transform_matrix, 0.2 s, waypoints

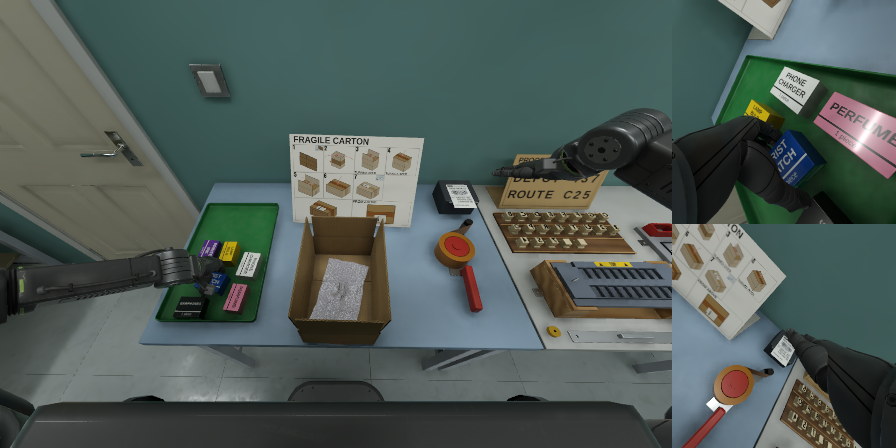R 498 -402 1143, -17 0 -99, 99 -1 -17, 24, tips 47 87 62, 22 120 81, 3 129 86, -15 119 85, -33 104 70. L 414 355 888, -18 26 -95, -95 22 24, 68, tips 13 1 104, 18 -80 106, 4 -79 105, -11 -80 102, -24 -81 90. Base. Head 0 52. Camera 129 0 1528, 61 0 -79, 0 -100 0
right matrix: 0.007 0.985 -0.172 0.498 1.000 -0.008 -0.003 -0.402 -0.004 -0.172 -0.985 1.143; gripper: 0.024; thumb: 0.047 0.087 0.062; index: 0.022 0.120 0.081; middle: 0.003 0.129 0.086; ring: -0.015 0.119 0.085; little: -0.033 0.104 0.070
left matrix: -0.267 -0.946 -0.185 0.414 -0.942 0.216 0.257 0.355 -0.203 0.243 -0.949 0.888; gripper: 0.068; thumb: 0.013 0.001 0.104; index: 0.018 -0.080 0.106; middle: 0.004 -0.079 0.105; ring: -0.011 -0.080 0.102; little: -0.024 -0.081 0.090
base: 0.000 0.000 0.000
head: -0.001 0.909

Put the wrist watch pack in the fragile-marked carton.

right matrix: 0.007 0.985 -0.172 0.498 1.000 -0.007 -0.001 -0.402 -0.003 -0.172 -0.985 1.143; gripper: 0.025; thumb: 0.047 0.087 0.063; index: 0.022 0.120 0.082; ring: -0.015 0.121 0.082; little: -0.033 0.105 0.070
left matrix: -0.266 -0.946 -0.183 0.414 -0.942 0.215 0.256 0.355 -0.203 0.241 -0.949 0.881; gripper: 0.049; thumb: 0.013 -0.008 0.104; index: 0.018 -0.069 0.106; middle: 0.004 -0.071 0.105; ring: -0.011 -0.072 0.102; little: -0.024 -0.073 0.092
head: 0.001 0.909
